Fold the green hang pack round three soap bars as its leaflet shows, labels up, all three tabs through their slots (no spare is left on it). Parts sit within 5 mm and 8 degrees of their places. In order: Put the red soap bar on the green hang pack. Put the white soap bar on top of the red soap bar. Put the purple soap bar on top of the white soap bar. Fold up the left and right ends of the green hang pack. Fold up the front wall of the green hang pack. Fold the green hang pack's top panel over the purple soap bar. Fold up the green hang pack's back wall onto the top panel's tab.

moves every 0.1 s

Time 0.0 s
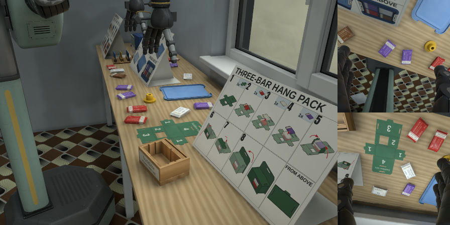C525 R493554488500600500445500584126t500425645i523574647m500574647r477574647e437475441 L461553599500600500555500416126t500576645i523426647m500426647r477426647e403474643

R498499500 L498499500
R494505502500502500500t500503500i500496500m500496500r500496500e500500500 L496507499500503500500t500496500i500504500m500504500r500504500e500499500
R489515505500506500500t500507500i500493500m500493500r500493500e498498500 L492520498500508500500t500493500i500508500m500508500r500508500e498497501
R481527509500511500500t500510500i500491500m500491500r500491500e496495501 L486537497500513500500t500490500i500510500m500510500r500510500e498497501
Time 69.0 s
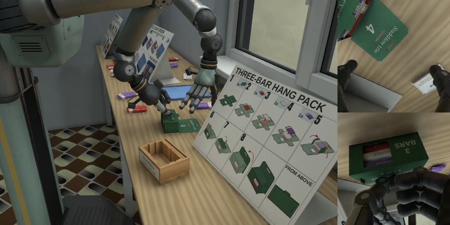C525 R499609490563575521485485598000t500501645i523511608m500511608r477511608e493501441 L532606496492599491569512571116t500568645i523399631m500434647r477401632e492496549

Rt500494503 Lt500481507i500511508m500509504r500511509
Lt500452509i500543523m500531508r500540522
Lt500426501i500567524m500540509r500566523
Lt500411480i500564515m500545505r500570514
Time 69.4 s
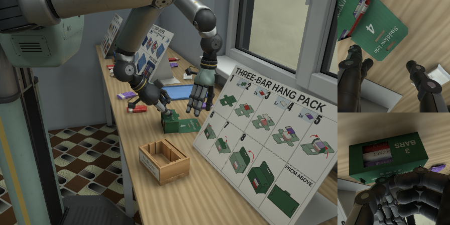C525 R499609490563575521485485598000t500501645i523511608m500511608r477511608e493501441 L532606496492599491569512571036t500518654i523452656m500464656r477448656e492496549

Lt500428473i500544504r500551504
Lt500456477i500525498r500528499
Li500513498
Rt500494503 Lt500489492i500510495m500521495r500508495
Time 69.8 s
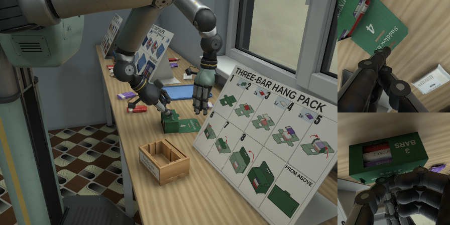C525 R499609490562575521485485598000t500501645i523511608m500511608r477511608e493501441 L532606496492599491569512571000t500479643i523487656m500469658r477487656e492496549

Lt500501497i500508483m500525482r500509483
Lt500515500i500503465m500522464r500504465
Lt500521501i500495460m500515456r500498459
Li500491471m500513465r500492474
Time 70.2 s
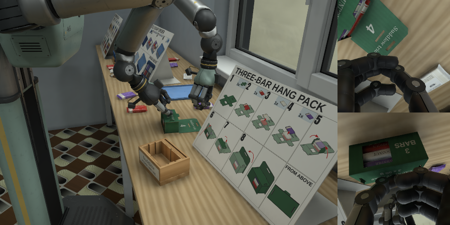C525 R499609490562575521485485598000t500501645i523511608m500511608r477511608e493501441 L532606496492599491569512571000t500493642i523494617m500482626r477496616e492496549

Rt500493503 Lt500514502i500496486m500511474
Lt500507501i500496497r500495497
Li500498498m500500496r500497497
L499502500t500501501i500498499m500501498r500498497
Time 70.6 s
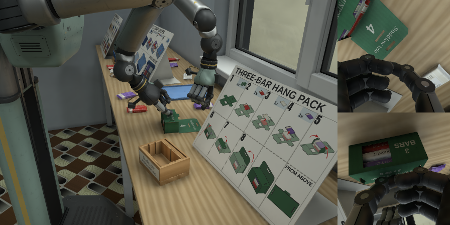C525 R499609491562575521485485598000t500500645i523511608m500511608r477511608e493501441 L532606496492599491569512571000t500502644i523490609m500486610r477490610e492496549

L499514500
L499525499m500501499
L499529499m500501499e503529493
L500526499t500499501m500501499e502527495
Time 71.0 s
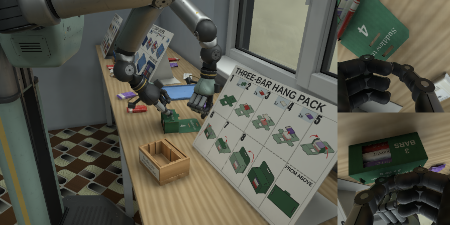C525 R499609491562575521485485598000t500500645i523511608m500511608r477511608e493501441 L532616496491599491569512571000t500501644i523489608m500487609r477489609e493504548

L499521500500500500500
L499515499m500501499
L499508499t500499500
Rt500494504
R499503499
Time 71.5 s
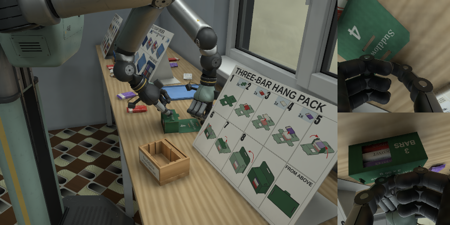C525 R499609491563575521485485598000t500500645i523511608m500511608r477511608e493501441 L532621496492599491569512572000t500499644i523489608m500488608r477489609e493509547

Lt500501501
Rt500494503
L498501499t500502502
L495501499500501500500
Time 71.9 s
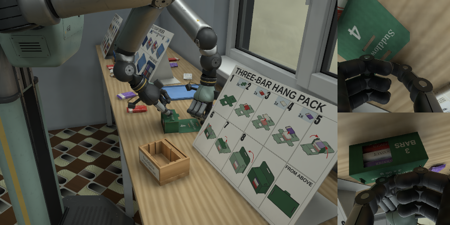C525 R499609490563575521485485598000t500501645i523511608m500511608r477511608e493501441 L532621496492599491569512571000t500499644i523489608m500488608r477489609e493509547

R499502500 L493500498
L492501498
L493501499
L494501499t500502502
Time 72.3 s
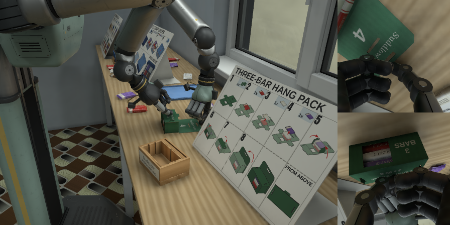C525 R499609490562575521485485598000t500501645i523511608m500511608r477511608e493501441 L531621495492599491570512571000t500500645i523489608m500488608r477489609e493509548

Rt500493503 L494501500
L494499500t500501501
L495498501
hold
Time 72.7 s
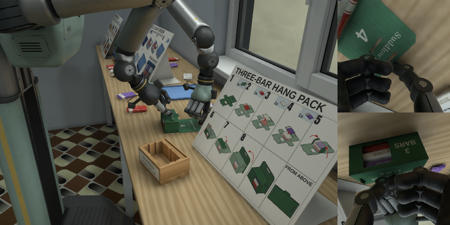C525 R499610490562575521485485598000t500501644i523511608m500511608r477511608e493501441 L530620495492599491570512571000t500503647i523489608m500488608r477489609e493508548

Rt500493504 Lt500498499
hold
R499502499 Lt500497498
L497498501
L495490500t500496498
L493482500t500495497
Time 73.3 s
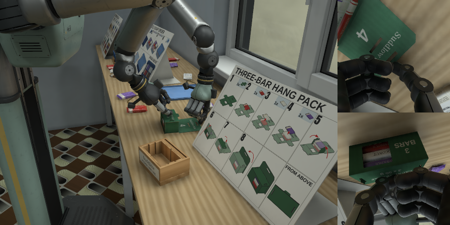C525 R499609490562575521485485598000t500501645i523511608m500511608r477511608e493501441 L530619495492599491570512571000t500503647i523489608m500488608r477489609e493507549

L491479500
Rt500492504 L489480499t500494497
L487481499498501503500t500494497
L486482498496501506500t500494497
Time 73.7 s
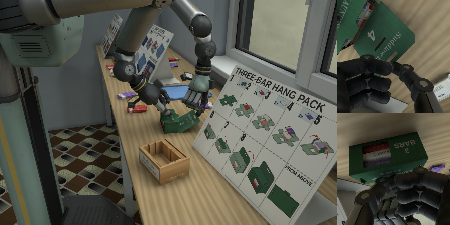C525 R499609490562575521485485598000t500501645i523511608m500511608r477511608e493501441 L527610495492599490570513570000t500502646i523489608m500488608r477489609e492501553

R500503500 L484483498493500508500t500493497
L482485498491500510500
L481488498490500511500t500494497
R500502500 L481491497489500512500
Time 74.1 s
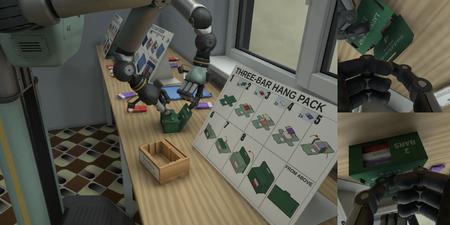C525 R499609490562575521485485598000t500500645i523511608m500511608r477511608e493501441 L520603494479596479567530568000t500497643i523489608m500488608r477489609e491500560

L481495497488500512500t500498499
L483498498490500510500t500500501
L486501498494500506500t500501501
L488503498t500502501
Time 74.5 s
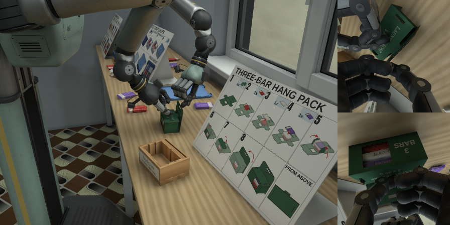C525 R499609491562575521485485598000t500500645i523511608m500511608r477511608e493501441 L513602493467588466562547563000t500496643i523489608m500488608r477489609e490505567

L489504498t500503501
L491503498t500503501
L494502499t500503502
Lt500504502
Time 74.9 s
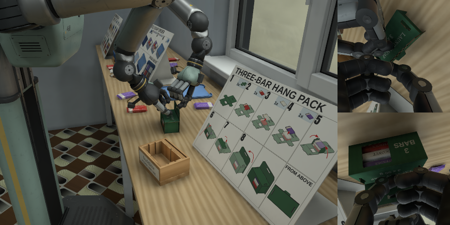C525 R499609491562575521485485598000t500500645i523511608m500511608r477511608e493501441 L510603492467588466562548563000t500497643i523489608m500488608r477489609e489506569

hold
Lt500505503
R499500499 L499500501501500499500t500505503e500496496
R493492498 L508493505505500496500t500506503
R487482493500501501500t500493503 L517483513509500492500t500506503
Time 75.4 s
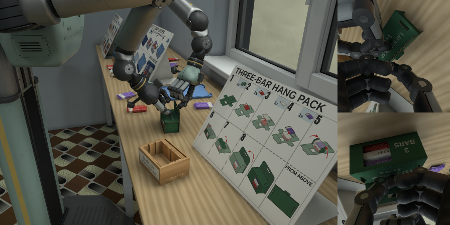C525 R498608490562576521485485598000t500496647i523511608m500511608r477511608e493500441 L512603493469589468563545564000t500500645i523489608m500488608r477489609e489503568

R487472483500504504500t500500499e497474489 L515472529511500490500t500502501
R490467472500508508500t500505498 L508466545511500489500t500499500
R495465461500513512500t500505497 L504464554511500489500t500498499
R500466454500515514500t500504498 L503467552511500490500e481466522
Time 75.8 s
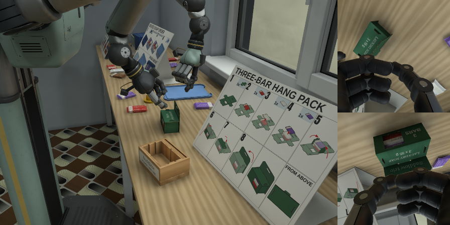C525 R494595479555582514498484599000t500498646i523511608m500511608r477511608e492487429 L517589511484597483568524569000t500501646i523489608m500488608r477489609e484489576

R502469453500515514500 L503475539509500493500
R502472457500513513500 L503483525506500496500
R501479468501510510500 L500492512503500498500
R500486479500507506500 L499498504
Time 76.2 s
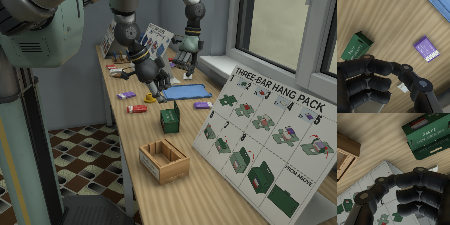C525 R495584461542591506519484597000t500499645i523511608m500511608r477511608e484477400 L518582523491599491569512571000t500501645i523489608m500488608r477489609e479481581

R499493491500504503500 L499500501
R500497498
hold
hold
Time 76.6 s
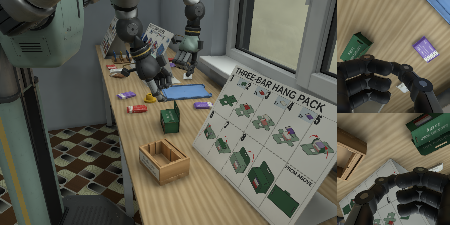C525 R495582459540592505523485596000t500499645i523511608m500511608r477511608e482476396 L518582524491599492569512571000t500501645i523489608m500488608r477489609e479481581

hold
hold
Lt500504502i500499505m500499505r500499505
Lt500524507i500488523m500489523r500489523
Lt500549507i500464538m500464538r500464537
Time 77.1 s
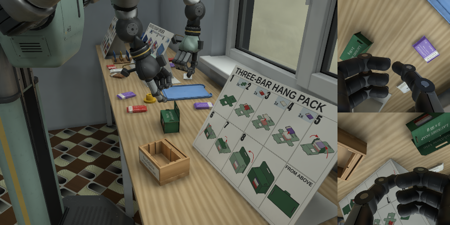C525 R495582459540592505523485596000t500499645i523511608m500511608r477511608e482476397 L518582523491599492569512571012t500512650i523483624m500482624r477483625e479481581

Lt500563499i500447531m500448531r500447530
Lt500551495i500454514m500454514r500454514
Lt500536492
Li500487498m500488499r500489499
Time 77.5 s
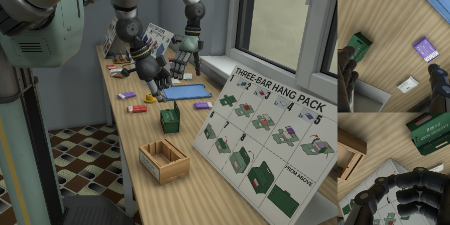C525 R495582459540592505523485596000t500499645i523511608m500511608r477511608e482476397 L518582523491599492569512571121t500570648i523432648m500431648r477432648e479481581

Li500493499m500493499r500493499
Lm500496499
Rt500496502i500501505m500501505r500501505
Rt500476507i500511523m500511523r500511523
Rt500457507i500536537m500536537r500536537
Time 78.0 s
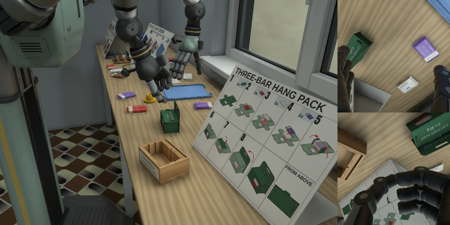C525 R495582459540592505523485596002t500494648i523513617m500514617r477514617e482476397 L518582523491599492569512571126t500575645i523426647m500426646r477426647e479481581

Rt500440501i500553531m500552531r500552531
Rt500446495i500546515m500546515r500546515
Ri500526502m500526502r500526502
Rt500479493m500510499
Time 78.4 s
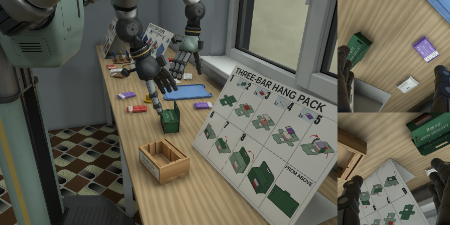C525 R495582459540592505523485596116t500434649i523567648m500568648r477568648e482476397 L518582523491599492569512571126t500576645i523426647m500426646r477426647e479481581

Ri500507499m500506499r500506499
Ri500505499m500504499r500505499
hold
Rm500501499
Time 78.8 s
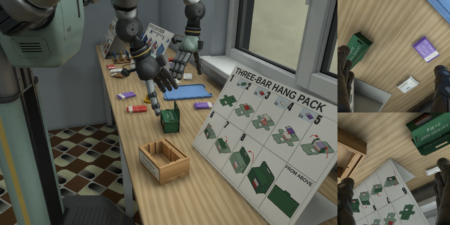C525 R495582459540592505523485596126t500425645i523574647m500573647r477574647e482476397 L518582523491599492569512571126t500576645i523426647m500426646r477426647e479481581

hold
hold
hold
hold
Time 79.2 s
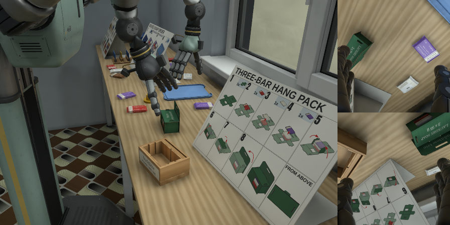C525 R495582459540592505523485596126t500424645i523574647m500574646r477574647e482476397 L518582523491599492569512571126t500576645i523426647m500426646r477426647e479481581

hold
hold
hold
hold
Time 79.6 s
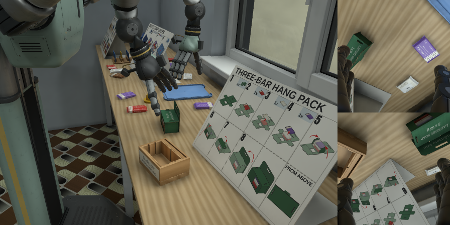C525 R495582459540592505523485596126t500424645i523574647m500574646r477574647e482476397 L518582523491599492569512571126t500576645i523426647m500426646r477426647e479481581

done
